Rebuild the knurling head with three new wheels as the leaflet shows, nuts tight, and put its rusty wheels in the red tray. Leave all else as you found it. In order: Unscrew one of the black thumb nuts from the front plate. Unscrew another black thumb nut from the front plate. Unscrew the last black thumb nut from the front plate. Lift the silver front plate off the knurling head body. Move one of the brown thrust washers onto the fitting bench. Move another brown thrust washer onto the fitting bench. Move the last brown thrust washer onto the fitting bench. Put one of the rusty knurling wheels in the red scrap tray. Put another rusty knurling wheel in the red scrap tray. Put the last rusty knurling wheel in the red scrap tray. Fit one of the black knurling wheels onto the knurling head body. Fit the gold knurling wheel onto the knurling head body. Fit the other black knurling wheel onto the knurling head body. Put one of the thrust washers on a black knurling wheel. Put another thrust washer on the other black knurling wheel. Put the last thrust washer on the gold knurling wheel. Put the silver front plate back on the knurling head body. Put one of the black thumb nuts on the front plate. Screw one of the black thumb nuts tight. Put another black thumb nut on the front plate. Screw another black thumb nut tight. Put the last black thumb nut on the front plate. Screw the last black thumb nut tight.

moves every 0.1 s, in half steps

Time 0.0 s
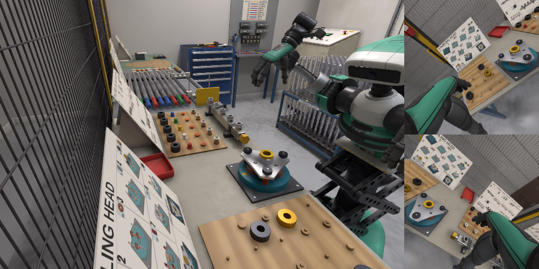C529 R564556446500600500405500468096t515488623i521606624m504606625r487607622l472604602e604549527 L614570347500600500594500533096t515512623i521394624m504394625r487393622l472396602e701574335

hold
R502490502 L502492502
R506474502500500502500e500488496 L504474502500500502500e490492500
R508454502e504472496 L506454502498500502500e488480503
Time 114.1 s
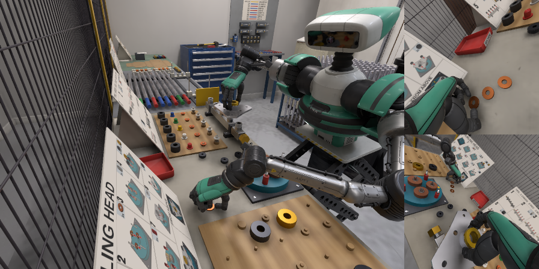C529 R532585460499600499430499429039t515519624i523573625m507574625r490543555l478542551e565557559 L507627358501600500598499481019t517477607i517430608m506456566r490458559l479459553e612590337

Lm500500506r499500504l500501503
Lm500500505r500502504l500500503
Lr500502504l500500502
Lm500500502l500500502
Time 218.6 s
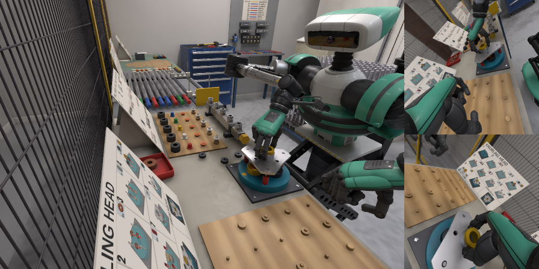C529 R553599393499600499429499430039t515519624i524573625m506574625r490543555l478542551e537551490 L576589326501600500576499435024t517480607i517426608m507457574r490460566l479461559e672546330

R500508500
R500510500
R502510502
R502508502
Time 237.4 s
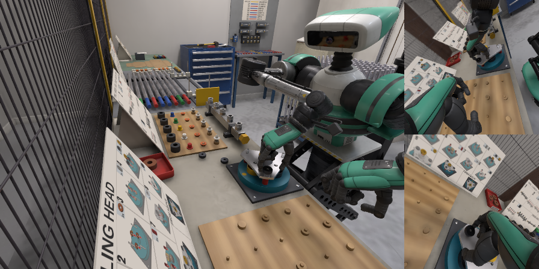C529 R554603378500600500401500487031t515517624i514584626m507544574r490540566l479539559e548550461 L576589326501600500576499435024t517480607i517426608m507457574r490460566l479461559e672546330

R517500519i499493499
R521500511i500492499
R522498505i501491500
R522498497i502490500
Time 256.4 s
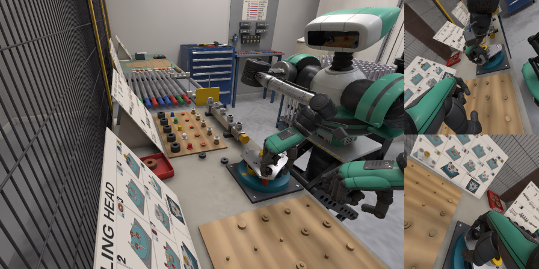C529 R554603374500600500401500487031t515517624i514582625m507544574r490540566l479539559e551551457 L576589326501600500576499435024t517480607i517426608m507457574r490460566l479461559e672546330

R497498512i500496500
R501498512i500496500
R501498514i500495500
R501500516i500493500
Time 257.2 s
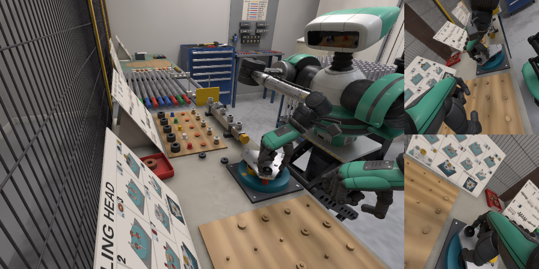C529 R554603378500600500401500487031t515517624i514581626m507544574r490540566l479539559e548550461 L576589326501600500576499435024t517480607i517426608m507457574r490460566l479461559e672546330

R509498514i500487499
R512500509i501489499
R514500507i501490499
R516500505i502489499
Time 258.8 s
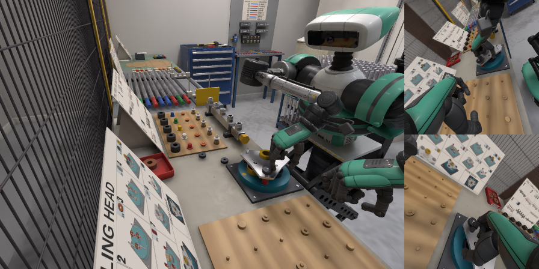C529 R562603379499600500401499487026t515517624i515573625m507544574r490540566l479539559e550551459 L576588326501600500576499435024t517480607i517426608m507457574r490460566l479461559e672546330

R499502482i501507501
R495502484
R495500486i501507501
R493500488i500508501
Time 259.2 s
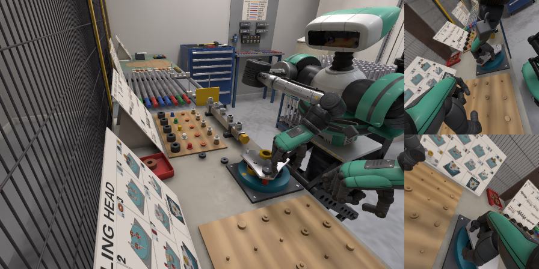C529 R562603376499600500401499487026t515517624i516572625m507544574r490540566l479539559e551551457 L577589326501600500576499435024t517480607i517426608m507457574r490460566l479461559e672546330

R491502488i500509501
R488502491i499509500
R486502493
R486500495i499509500
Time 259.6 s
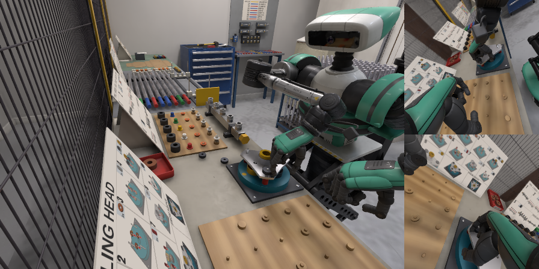C529 R561603374500600500401500486027t515517624i516574625m507544574r490540566l479539559e552551456 L577589326501600500576499435024t517480607i517426608m507457574r490460566l479461559e672546330

R484500495
R482500497i498510500
R480502499i498511500e498496502
R478502501e496494506
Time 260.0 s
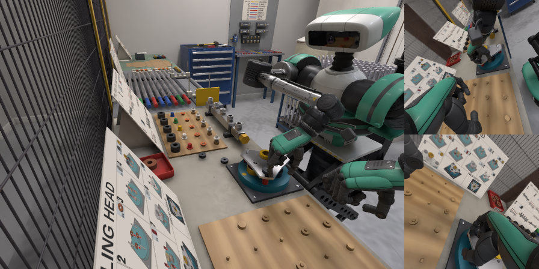C529 R558603373500600500401500486029t515517624i516579625m507544574r490540566l479539559e552551456 L576589326501600500576499435024t517480607i517426608m507457574r490460566l479461559e672546330

R480500501
R484498503i498505500
R486498507i498503500
R490500508i500496500
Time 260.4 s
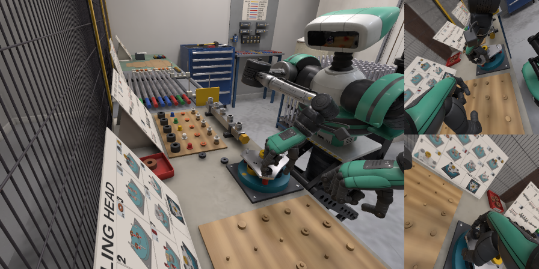C529 R555603373500600500401500486032t515517624i514584625m507544574r490540566l479539559e551551457 L576589326501600500576499435024t517480607i517426608m507457574r490460566l479461559e672546330

R490500508i501493500
R494500510i501493500
R499500512i501494500
R501500516i500494500
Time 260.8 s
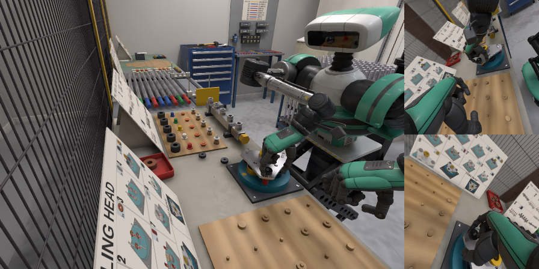C529 R554603374500600500401499486030t515517624i516580626m507544574r490540566l479539559e550551458 L576589326501600500576499435024t517480607i517426608m507457574r490460566l479461559e672546330

R501500516
R501500514i498492499
R502498502500500500500i498491499
hold
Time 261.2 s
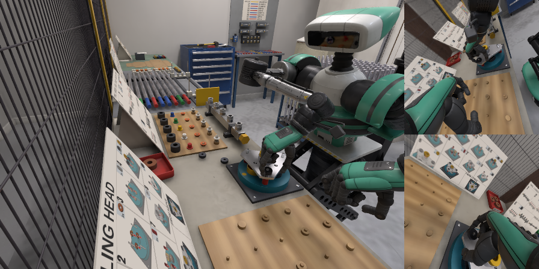C529 R554603375499600499401499485029t515517624i517579626m507544574r490540566l479539559e549551459 L576589326501600500576499435024t517480607i517426608m507457574r490460566l479461559e672546330

R504500502500502500500i498490499
Ri498490499
hold
R504498506i498489498
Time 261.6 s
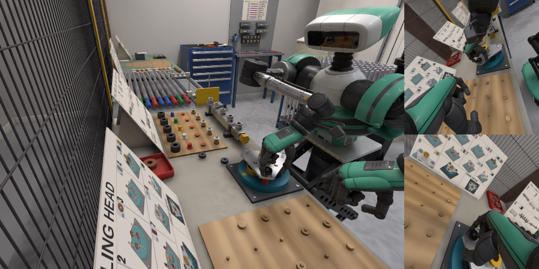C529 R554603375499600499401499486029t515517624i516579626m507544574r490540566l479539559e549551459 L576589326501600500576499435024t517480607i517426608m507457574r490460566l479461559e672546330

R500498504502502500500
R488500497
R478500493i499496499
R480498505t500507500i501495500m500500499r500500499
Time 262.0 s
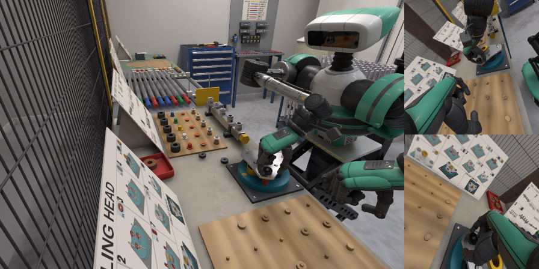C529 R551603374499600500401499486026t515517624i514572624m507544574r490540566l479539559e550551458 L576589326501600500576499435024t517480607i517426608m507457574r490460566l479461559e672546330

R487498515500492500500t500501500i501503501m499500500r499500500
R495500512500454500500
R496500504500414500500t500499500i500502500e457498572
R500498502500392498500
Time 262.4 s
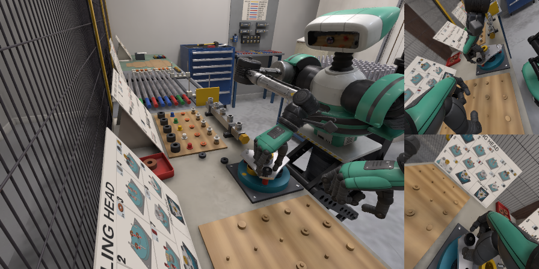C529 R550603376499600501413500450025t515519624i515574625m506544574r489540566l479539559e545551467 L576589326501600500576499435024t517480607i517426608m507457574r490460566l479461559e672546330

R500498502500396498500r501500500
R500498502498432500500
R500498500
hold
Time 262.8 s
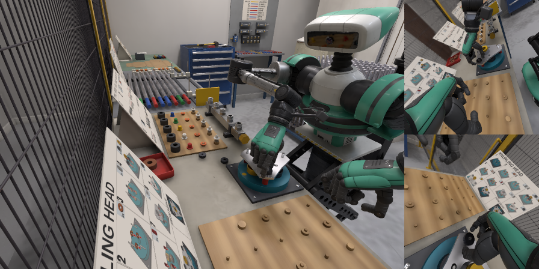C529 R550603376499600500439499421024t515520624i515574625m506544574r490540566l479539559e540554477 L576589326501600500576499435024t517480607i517426608m507457574r490460566l479461559e672546330

Rt500503500i500498500
Rt500504500i500497500
Rt501516497i501486497m501500498r500500498l500501499
Rt500501500i499500500m500500501r499500500l500500501
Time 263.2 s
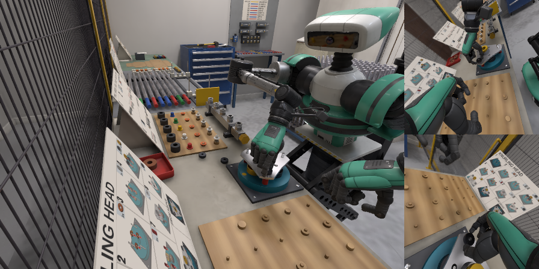C529 R550603376499600500439499421014t515526624i516566624m506544573r490540565l479539559e540554477 L576589326501600500576499435024t517480607i517426608m507457574r490460566l479461559e672546330

Rt501511498i501490498m500500499r500500499l500500499
Rt499496501i499505502m500500501r500500501l500500501
Ri499502501m500500501
Rt500506499i500496499m500500501
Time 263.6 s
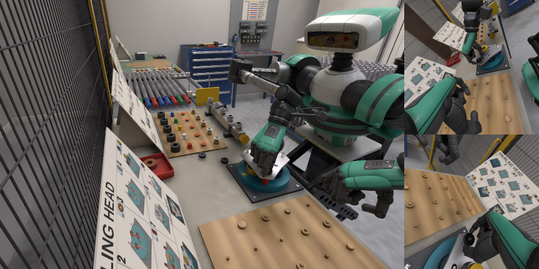C529 R550603376499600500439499421017t515524624i515570625m506544574r490540566l479539559e540554477 L576589326501600500576499435024t517480607i517426608m507457574r490460566l479461559e672546330

Rt502523493i503478493m500500498r500500498l500500498
Rt504535487i505468487m500500497r500500497l501500497
Rt504535486i505470487m500500497r500500497
Rm500500497r500500497l501501497
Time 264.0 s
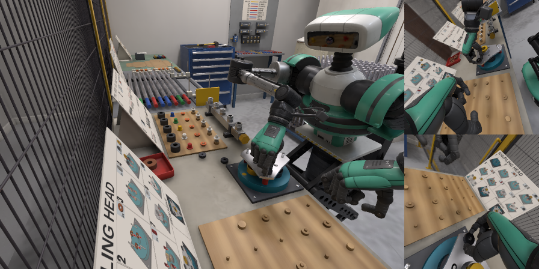C529 R550603376499600500439499421011t515528624i516564624m506544571r490540563l479539557e540554477 L576589326501600500576499435024t517480607i517426608m507457574r490460566l479461559e672546330

Rm500500497r500500497
Rt504534485m500500497r500500497l500500498
Rm500500497r500500497l500500498
hold
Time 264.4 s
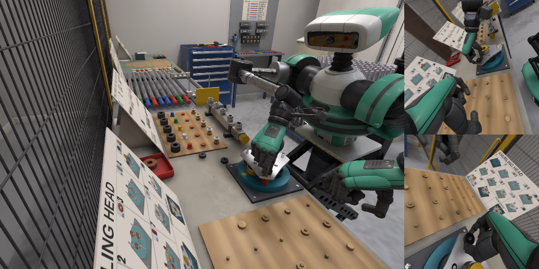C529 R550603376499600500439499421011t515528624i516565624m506544566r491540559l479540553e540554477 L576589326501600500576499435024t517480607i517426608m507457574r490460566l479461559e672546330

Ri505470486m500500497r500501498l500501498
hold
R500500498500512500500e506490490
R500500498500534500500m500501498r499501498l500501499
R500500498500552500500
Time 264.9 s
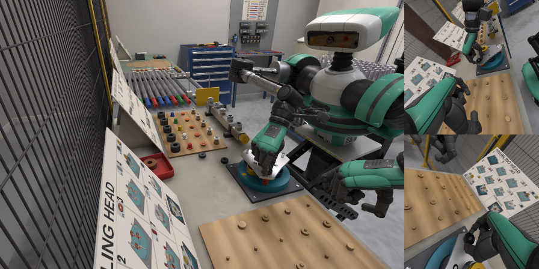C529 R550603376499600500432499427011t514528624i516564624m506544564r490541557l479541552e540552476 L576588326501600500576499435024t517480607i517426608m507457574r490460566l479461559e672546330

R500500498500558500500
R498500500500558500500r500502499l500500499
R498498500502558502500e526486455
R498498502502558502500t513533486
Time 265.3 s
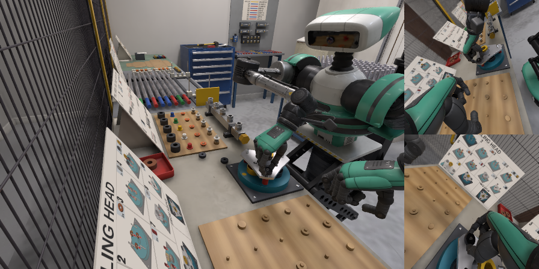C529 R550603375500600499411500454010t509529623i517564624m506545563r490543556l478542551e544551467 L576589326501600500576499435024t517480607i517426608m507457574r490460566l479461559e672546330

R498498502502558502500
R500498502500550500500
R500498502500536500500t515534486i503471487
R500498502500524500500
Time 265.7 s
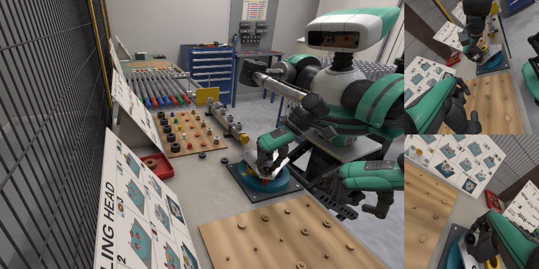C529 R550603375499600500400499491010t508529623i518564624m506545563r490543556l478542551e549551459 L576589326501600500576499435024t517480607i517426608m507457574r490460566l479461559e672546330

R500498502500520500500
R500498502500520500500t517534485
R500498502500520500500
R500498502500516500500
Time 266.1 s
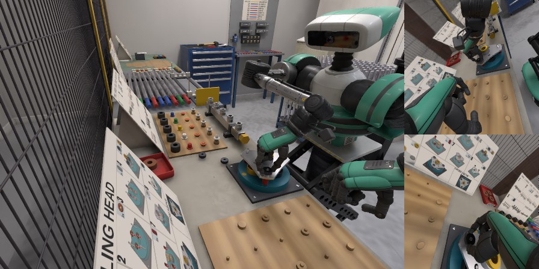C529 R550603375499600500400499504010t508529623i518563624m506545563r490543556l478542551e551552456 L576589326501600500576499435024t517480607i517426608m507457574r490460566l479461559e672546330

R500498502500498500500t518535485
R500498502500492500500
Rt519535484
hold
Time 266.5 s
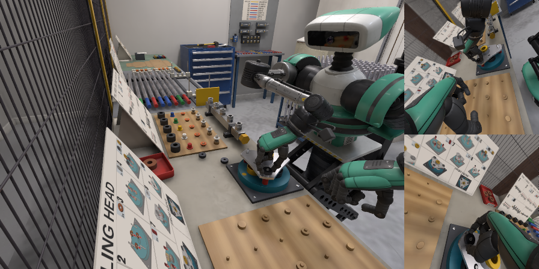C529 R550603376499600500400499502010t509529623i518564624m506545563r490543556l478542551e551552457 L576589326501600500576499435024t517480607i517426608m507457574r490460566l479461559e672546330

hold
Rt519535484
R500500500t516527490i502477491
Rt506510498i500492498
Rt499500500i499500500
Rt500499500i499501500
Rt501498500i500502500
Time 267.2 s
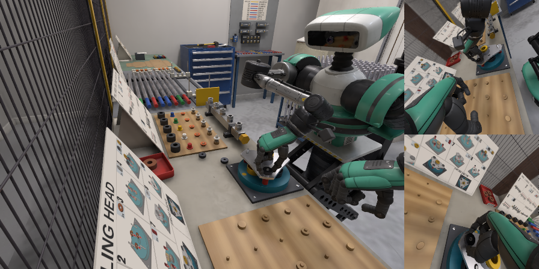C529 R550603375499600500400499503014t508526624i518566625m506545563r490543556l478542551e551552457 L576589326501600500576499435024t517480607i517426608m507457574r490460566l479461559e672546330

Rt501498500i500502500
Rt502494500i499506500m500500502r500499501l500499501
Rt504491500i498510500m500499506r500499502
Rt504494500m500498507r500498506l500499504
Rt504497501i499503501m500499507r500499504
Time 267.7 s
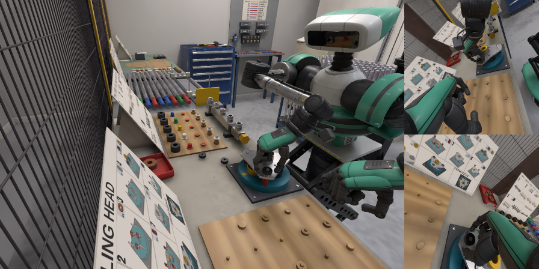C529 R550603376499600500400499503025t511519624i517574625m506544567r490542557l478541552e551552457 L576589326501600500576499435024t517480607i517426608m507457574r490460566l479461559e672546330

R500496500i499501501m500500505r500499506l501499506
R500480500i499500500m500501504r500499505
R498464504500498500500l501499504
R485456523500492500500m500500501r500500502
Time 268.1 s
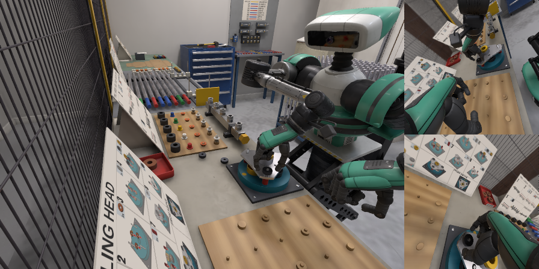C529 R549600376499600500400499502027t514517625i515576625m506544574r490540565l479539558e551551457 L576589326501600500576499435024t517480607i517426608m507457574r490460566l479461559e672546330

R468460546500482500500
R453472566500472500500e450482588
R446486577500466500500e449490605
R446496577500464500500e455498610
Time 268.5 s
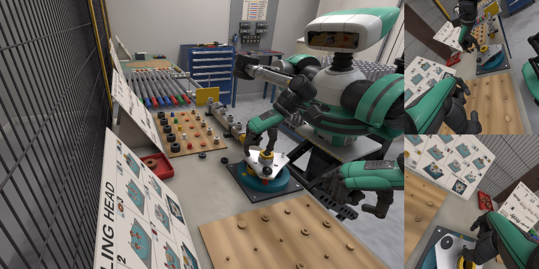C529 R543594385499600500401499489027t514518625i515576625m506544574r490540566l479539559e542548473 L576589326501600500576500435024t517480607i517426608m507457574r490460566l479461559e672546330

R449498572500462498500e463506614
R451502568502462498500e473510609
R451502566502462500500e481514609
R451512564500462500500e489520605
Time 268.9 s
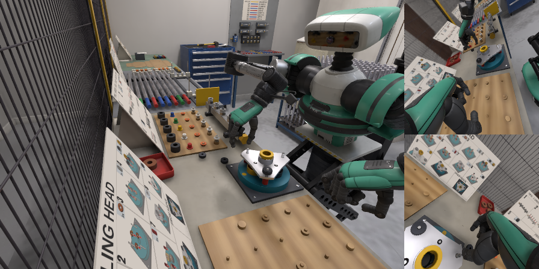C529 R532594401499600500408499460027t514518625i515576625m506544574r490540566l479539559e537549495 L576589326501600500576500435024t517480607i517426608m507457574r490460566l479461559e672546330

R455526562500462500500e497524600
R462552554500464500500
R472570541500466500500
R483582527500472498500
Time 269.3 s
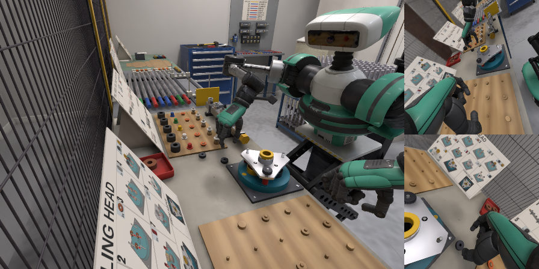C529 R524603412499600500421499438027t514518625i515576625m506544574r490540566l479539559e537556513 L576589326501600500576499435024t517480607i517426608m507457574r490460566l479461559e672546330

R491574512500478500500
R496556504500488500500
R500538502
R500518500
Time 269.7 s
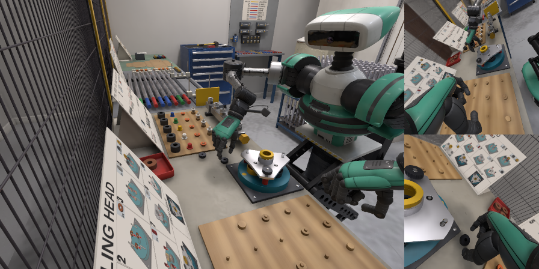C529 R523615414499600500428500430027t514518625i515576625m506544574r490540566l479539559e537562517 L576589326501600500576499435024t517480607i517426608m507457574r490460566l479461559e672546330

hold
R500500500
hold
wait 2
R498512500
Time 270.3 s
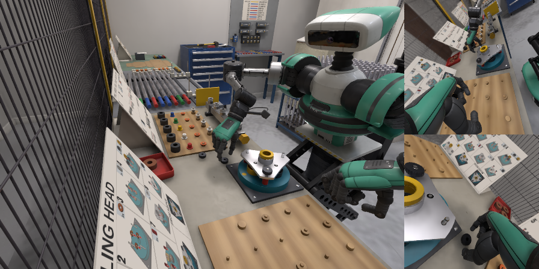C529 R523616414499600500428500431027t514518625i515576625m506544574r490540566l479539559e537563517 L576589326501600500576499435024t517480607i517426608m507457574r490460566l479461559e672546330

R496522500500498500500
R496528500e500506500
R498520500
R500510500
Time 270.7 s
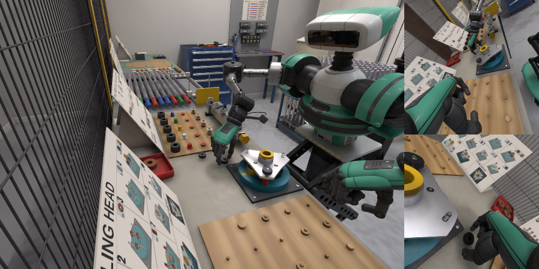C529 R522621414499600500429500430027t514518625i515576625m506544574r490540566l479539559e537564516 L576589326501600500576499435024t517480607i517426608m507457574r490460566l479461559e672546330

R502504500
hold
Rt501504499i500498500
Rt501509499i500492500
Rt501512500i500489500
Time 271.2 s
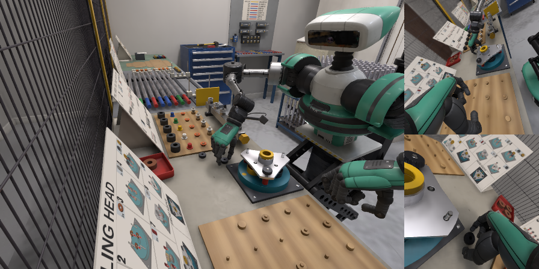C529 R522621414499600500429500430022t515521624i515573625m506544574r490540566l479539559e537564516 L576589326501600500576499435024t517480607i517426608m507457574r490460566l479461559e672546330

Rt500510500i500489500
Rt500503499i500496499
Rt500508497i501491497m500500497r500500498l500501498
Rt501515495i502485495r500500497l501500497
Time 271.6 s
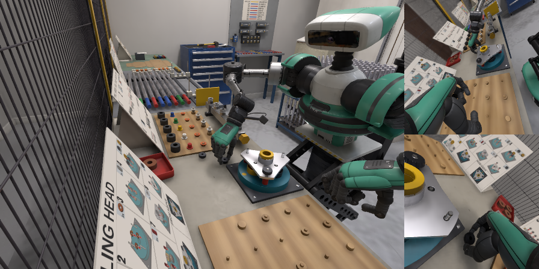C529 R522621414499600500429500430013t515527624i515566625m506544573r490540565l479539559e537564516 L576589326501600500576499435024t517480607i517426608m507457574r490460566l479461559e672546330

Rm500500497r500500497l501500497
Rt501515496i502485496m500500497r500500497l501500498
Rm500500497r500500497l500500498
Rm500500497r500500497l500500498
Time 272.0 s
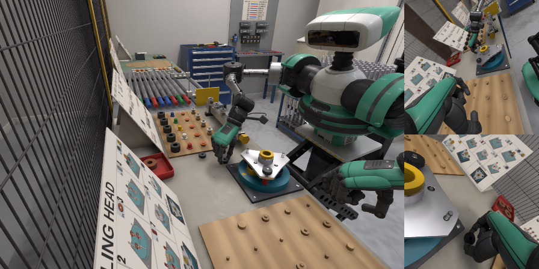C529 R522622414499600500429500430011t515528624i515565625m507544569r490540561l479539555e537564516 L576589326501600500576499435024t517480607i517426608m507457574r490460566l479461559e672546330

Rm500500497r500500497l500500498
hold
Rm500500497r500501497l500501498
R500490500
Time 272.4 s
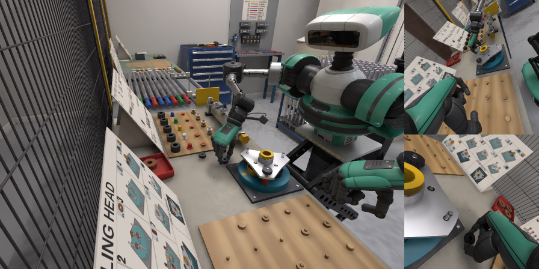C529 R522621414499600500429500430011t515528624i515565625m507544565r490541558l479540553e537564516 L576589326501600500576499435024t517480607i517426608m507457574r490460566l479461559e672546330

R500476500
R500452500500496500500m500501498r499501499l500501499
R502432500500488500500
R508412496500478500500
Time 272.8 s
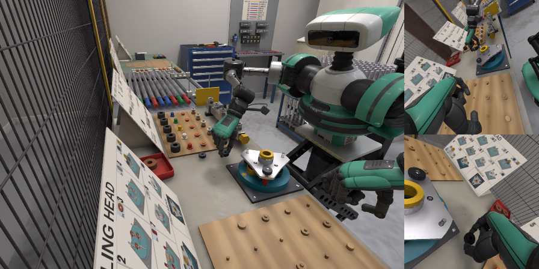C529 R522611414499600500432500426012t515528624i515565625m507545563r490542556l478541551e537561517 L576589326501600500576499435024t517480607i517426608m507457574r490460566l479461559e672546330

R516402491500468500500t502515496r500502499l500501499e502458506
R531406483500462500500e502458498
R553426472500460500500
R570454463500464500500
